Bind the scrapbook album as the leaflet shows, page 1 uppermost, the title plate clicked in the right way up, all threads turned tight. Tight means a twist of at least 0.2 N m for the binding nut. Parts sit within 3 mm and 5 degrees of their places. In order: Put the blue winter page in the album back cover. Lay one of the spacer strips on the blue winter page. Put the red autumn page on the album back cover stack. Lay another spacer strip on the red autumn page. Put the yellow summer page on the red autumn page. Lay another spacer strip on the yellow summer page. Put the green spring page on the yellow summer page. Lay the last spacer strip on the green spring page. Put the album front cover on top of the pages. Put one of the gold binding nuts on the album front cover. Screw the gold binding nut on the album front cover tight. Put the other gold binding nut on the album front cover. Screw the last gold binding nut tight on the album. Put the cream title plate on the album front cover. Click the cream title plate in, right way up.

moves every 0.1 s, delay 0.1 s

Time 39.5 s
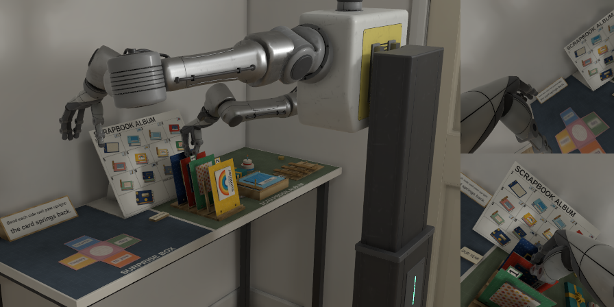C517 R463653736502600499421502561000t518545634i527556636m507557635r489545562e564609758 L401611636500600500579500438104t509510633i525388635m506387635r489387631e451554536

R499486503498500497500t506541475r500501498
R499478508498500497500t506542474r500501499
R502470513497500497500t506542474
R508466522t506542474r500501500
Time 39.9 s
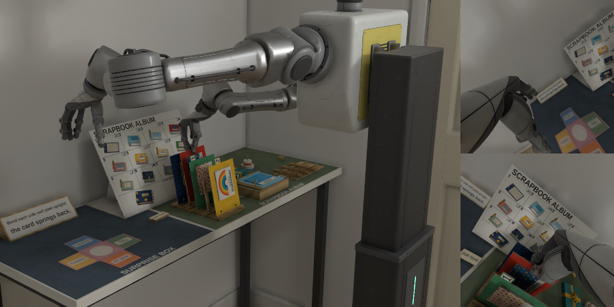C517 R462645739506600495421507561000t518545634i527556636m508557635r489546560e562604761 L401611636500600500579500438104t509510633i525388635m506387635r489387631e451555536

R517466532499500499500t506542474
R525471541t506542474e525478524
R531479546t506542474e534479525
R535487546498501499500t506542474
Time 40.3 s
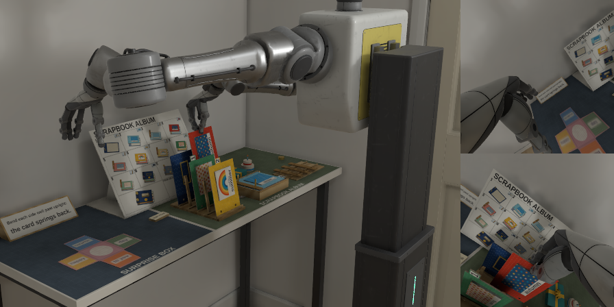C517 R470633753506600495421508561000t518545634i527556636m508557635r489547560e568597768 L401611637500600500579500438104t509510633i525388635m506387635r489387631e451554536

R536492543496504499500t506542474
R536500537491510499500t506542474
R535510528484516498500t506542474
R535518522479521498500t506542474
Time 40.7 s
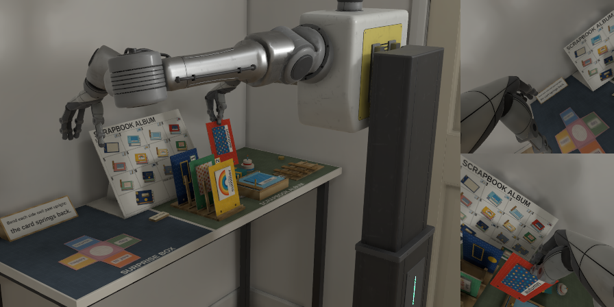C517 R485632770506598484428516568000t518545634i527556636m508557635r489547560e586593776 L401611637500600500579500438104t509510633i525388635m506387635r489387631e451554536

R535522518477525498500t506542474i492476487
R536524517475526497500t506542474e529507497
R536524516475526497500t506542474
R536524515475526497500t506541474
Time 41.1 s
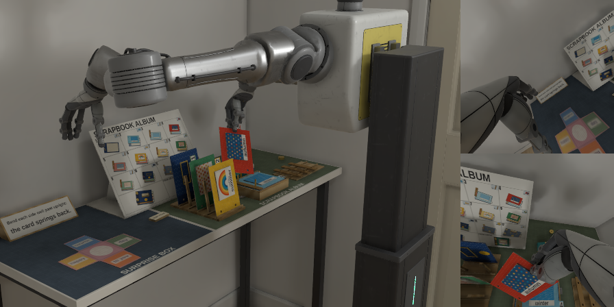C517 R499641776497586449456545578000t518545634i526556636m508557635r489547560e600596775 L401611637500600500579500438104t509510633i525388635m506387635r489387631e451554536

R537525514475526497500t506541475
R537525514475526497500t506541475
R537526514475526497500t506541475
R538526513475526498500t506541475
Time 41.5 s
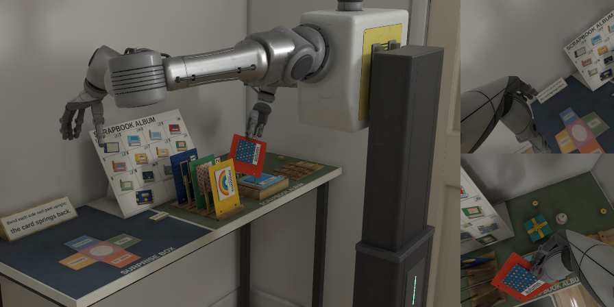C517 R514651781475562426488574566000t518545634i526556636m508557635r489547560e613600771 L401611637500600500579500438104t509510633i525388635m506387635r489387631e451554536

R538526512475526498500t506542475
R535524511477524497500t506541475
R529523509481520497500t506541475
R521521505487514498500t506541475
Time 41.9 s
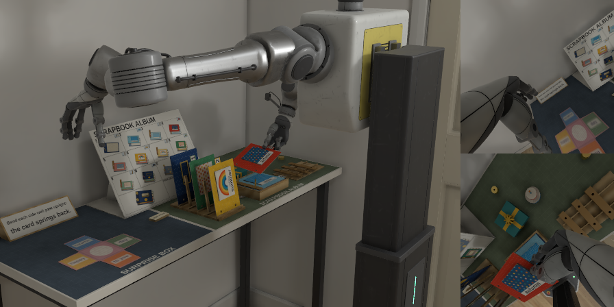C517 R528661786448536422510593536000t518545634i526556636m508557635r489547560e624604766 L402611637500600500579500438104t509510633i525388635m506387635r489387631e451555536

R511518502493507499500t506541475
R504513500497503500500t506541475
R501509499t506541475
R501505499t506541475
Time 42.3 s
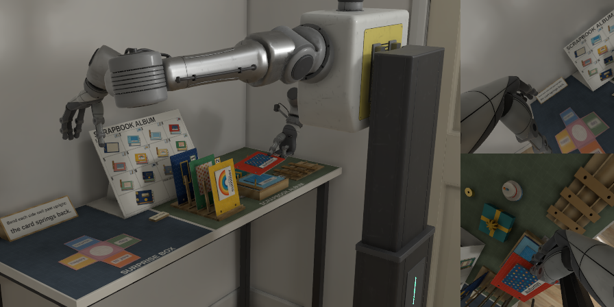C517 R531669787440528425514596524000t518545634i526556636m508557635r489547560e626608763 L401611637500600500579500438104t509510633i525388635m506387635r489387631e451555536

Rt506541475
Rt506541475
Rt506541475
Rt506541475
Rt506541475
Rt506541475
R500499499t506541475
Rt506541475
Rt506541475
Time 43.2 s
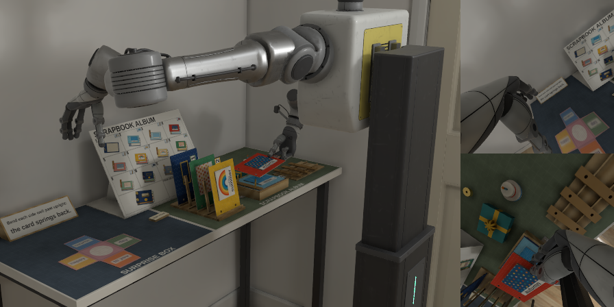C517 R531669787440528425514596525000t518545634i526556636m508557635r489547560e626608763 L401611637500600500579500438104t509510633i525388635m506387635r489387631e451555536

Rt506541475
Rt506541475
Rt506541475
R501502500499500497500t506541475
R501506500498501495500t507541475
R501507500499501496500t507541475
R501508499t507541475
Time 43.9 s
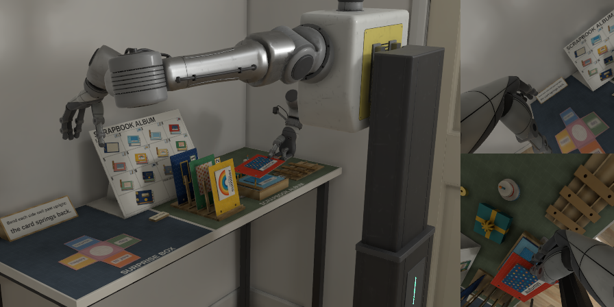C517 R531671788441530425518596523000t518545634i526556636m508557635r489547560e624608763 L402611637500600500579500438104t509510633i525388635m506387635r489387631e451555536

R501508499500500499500t507541475
R501508499t507541475
R501504500t507541475
R501501500t507541475
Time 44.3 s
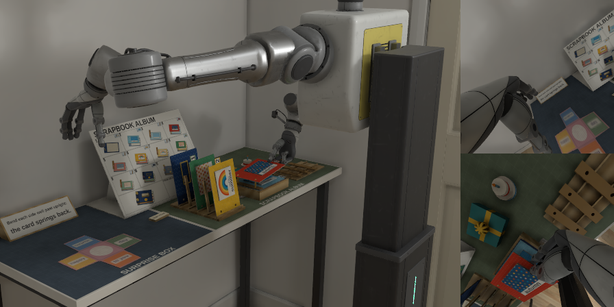C517 R531675787441531425520595523000t518545634i526556636m508557635r489547560e622609763 L402611637500600500579500438104t509510633i525388635m506387635r489387631e451555536

Rt507541475
Rt507541475
R501500499t505533483i494481491m498485491
R500503499t501512496i498493498m499495498
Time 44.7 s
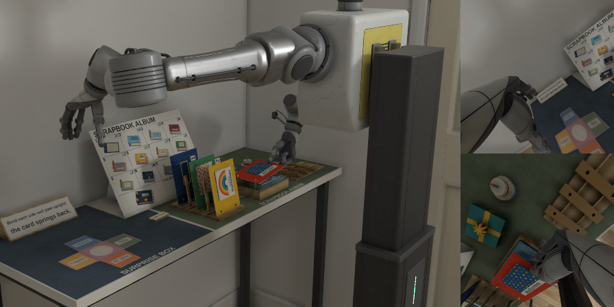C517 R531675788441531425520595523000t518545634i526556636m508557635r489547560e622609763 L401611637500600500579500438104t509510633i525388635m506387635r489387631e451555536

R500506499501500499500t500499500i500501500m501500500
R500507499502500499500m503501500
R500507499t500500499i500501499
R501504499m500501499
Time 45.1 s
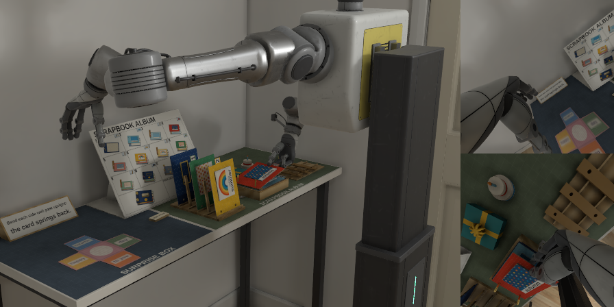C517 R531679787442532426521595524000t517542634i527558636m508558635r489547560e621611762 L401611637500600500579500438104t509510633i525388635m506387635r489387631e451555536

Rt500499500i499503500m500503500
Rt499494500i500508500m500507500r500499503
Rt499491500i500510499m500508500r500497506
Rt499494500i500506499m499505500r500497507
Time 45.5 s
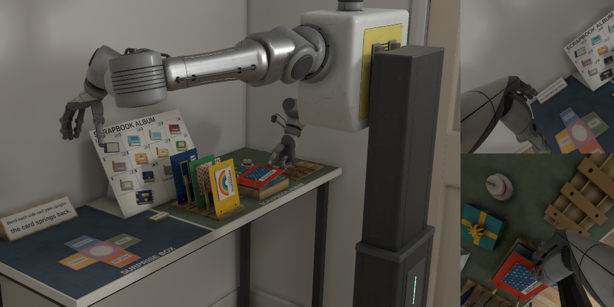C517 R531679787442532426521595525011t516537634i526564635m508565635r489545563e621611762 L402611637500600500579500438104t509510633i525388635m506387635r489387631e451555536

Rt500498500i499502500r500498507
hold
R501500500m500499500r500500503
R502500501i500499500
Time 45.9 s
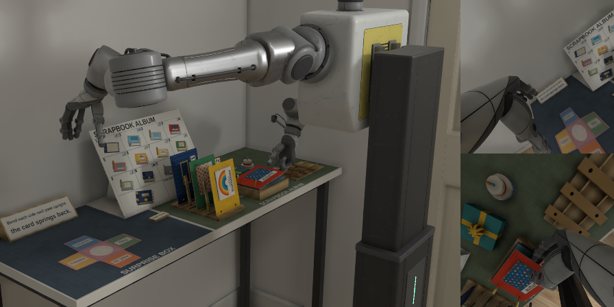C517 R531679787442532426521595525016t516535634i526567635m507567635r489543570e621611762 L401611637500600500579500438104t509510633i525388635m506387635r489387631e451555536

R502499502r500500501
R505499505
R508499508t500497500i500503500m500503500
R511495512501500500500t499494500i500506500m500506500
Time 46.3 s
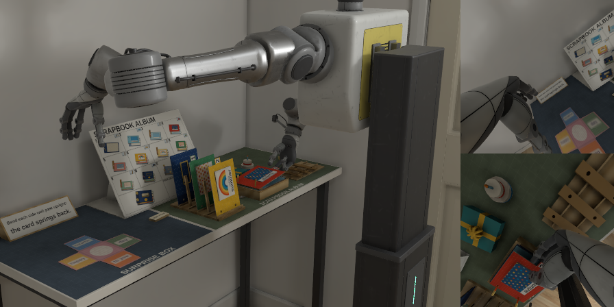C517 R533679790442532426521595525016t516535634i526566635m507567635r489543571e621610763 L401611637500600500579500438104t509510633i525388635m506387635r489387631e451555536

R514490517503500498500t500498500i500503500m500502500
R520486523508500494500t499496500i500504500m500504500
R525484528515500489500t499495500i500505500m500505500
R528489531523499482500
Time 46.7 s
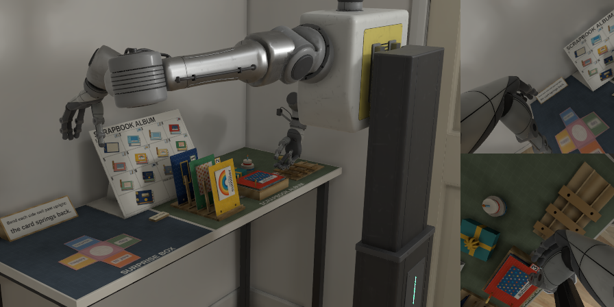C517 R540675798444542429527591533024t515531634i526571635m507571635r489543571e624606765 L401611637500600500579500438104t509510633i525388635m506387635r489387631e451555536

R530496534530499477500
R530501534533499475500
R529503534534498475500
R528504533533498475500
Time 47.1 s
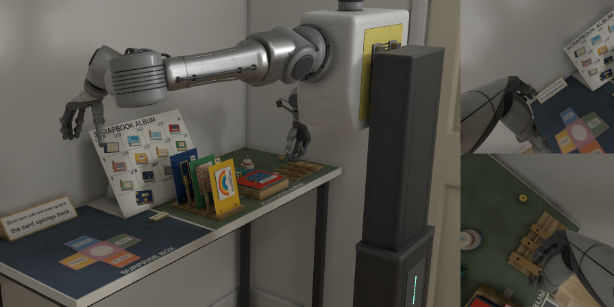C517 R553676814466583456551555566033t515526634i526575635m507576635r489543571e629598768 L402611637500600500579500438104t509510633i525388635m506387635r489387631e451555536

R527505531532499476500
R521505523526500481500
R514503515518499487500
R508502508510499493500
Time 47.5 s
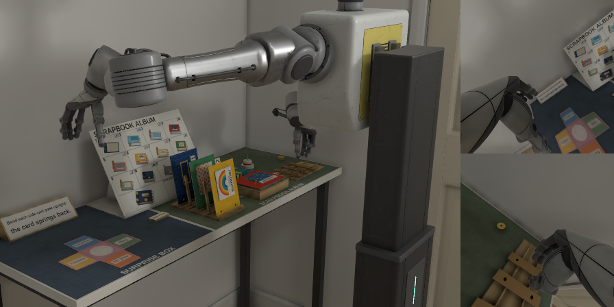C517 R565678828498600497560504580033t515526634i526575635m507576635r489543571e626600768 L401611637500600500579500438104t509510633i525388635m506387635r489387631e451555536

hold
hold
hold
R501506499
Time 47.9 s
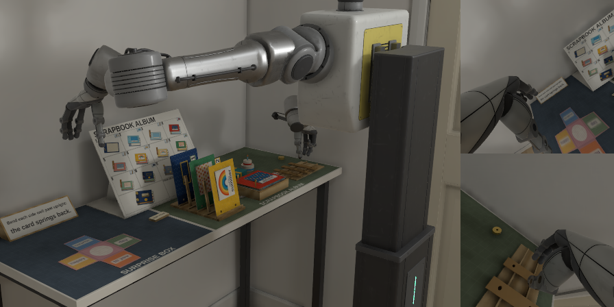C517 R566679829500600500559500580033t515526634i526575635m507576635r489543571e626600768 L402611637500600500579500438104t509510633i525388635m506387635r489387631e451555536

R501512499e493504500
R501518500
R500520500
R500519499500501500500
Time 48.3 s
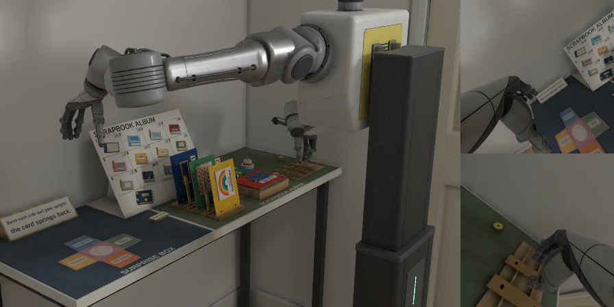C517 R566685829500600500560500580033t515526634i526575635m507576635r489543571e624602768 L401611637500600500579500438104t509510633i525388635m506387635r489387631e451555536

R501514499
R501507499501500500500
hold
R501499499
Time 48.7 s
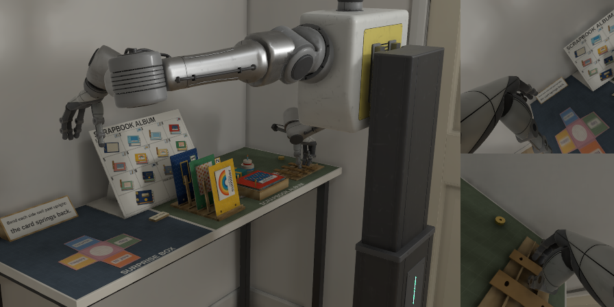C517 R566690829500600500560500580033t515526634i526575635m507576635r489543571e621605766 L401611637500600500579500438104t509510633i525388635m506387635r489387631e451555536

Rt500501500i500499500m500498500
R500500500t501505500i500495500m500495500
Rm500495500
Ri500495500m500495500
R501499499t500503500i500497500
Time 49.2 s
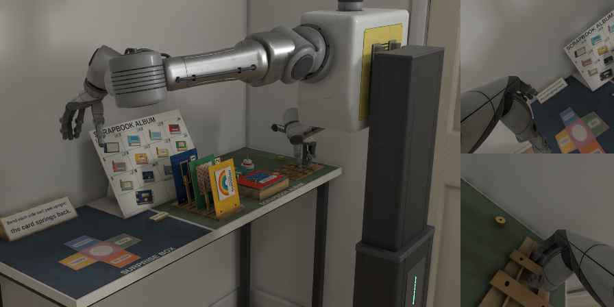C517 R566690829500600500560500580025t515530634i526571635m507571635r489543571e621606766 L401611637500600500579500438104t509510633i525388635m506387635r489387631e451555536

Rt500503499m500497499
Rt501518495i499491497m499491496r500500498
Rt503530488i498485494m499485493r500500497
Rt503532487i497483494m499484493
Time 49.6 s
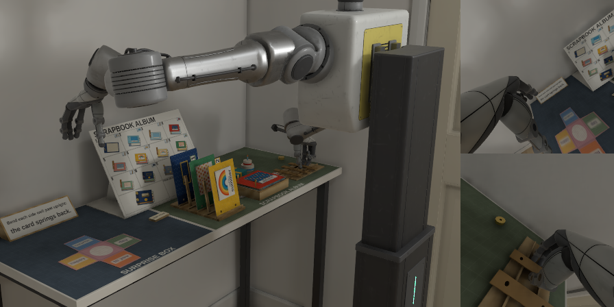C517 R566690829500600500560500580019t516533633i526568635m507568635r489543571e621606766 L402611637500600500579500438104t509510633i525388635m506387635r489387631e451555536

Rt503530488i498485495r500500497
Rt502528489i498486495m499486494r500500497
Rt502524491i498488496m500489495r500500497
Rt501519494i498491497m500491497r500501497
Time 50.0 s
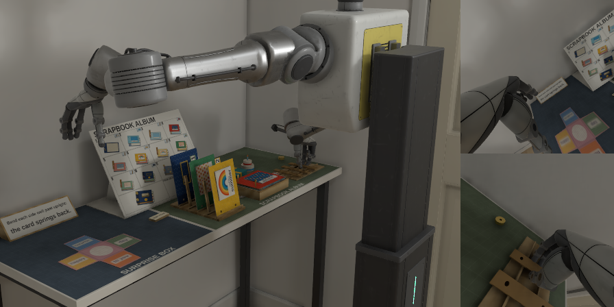C517 R566690829500600500560500580016t516535633i526567635m506567634r489543567e621606766 L401611637500600500579500438104t509510633i525388635m506387635r489387631e451555536

Rt500512496i499494498m500495498r500501497
R501494499t500509498i500496499m500496499r500501497
R501488499t499506498i500497499m500497499r500501497
R501481499500499500500t499506499
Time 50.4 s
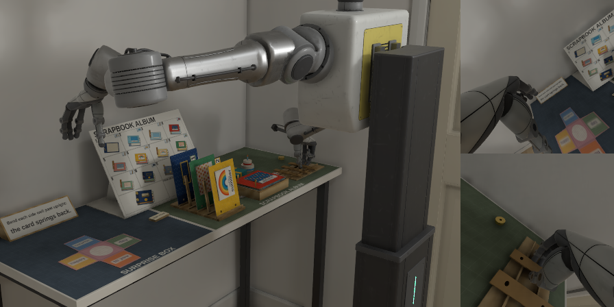C517 R566689829500600500560500580018t516534634i526568635m507568635r489545562e622605766 L401611637500600500579500438104t509510633i525388635m506387635r489387631e451555536

R499476498499497500500t499507498r500501498
R495473493497489499500t500510497i499495499m499495498r500501499e511482508
R490475487495479498500t500512497m499494498e514477509
R485478481493468497500t500513497i499494499r500501500e516475509
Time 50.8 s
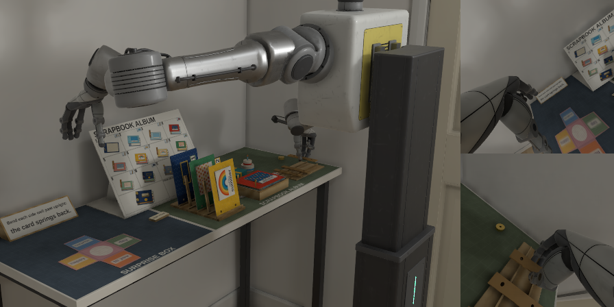C517 R565680828501600499554501584018t516533634i526568635m507568635r489546560e626600768 L402611637500600500579500438104t509510633i525388635m506387635r489387631e451555536

R480480476492460497500t500513496e515473509
R478480473491456497500t500511496e513471509
R477481472490455497500t499508498i500496499m500496499e509471509
R476485471491455499500t499504499i500497499m500497499e505474509
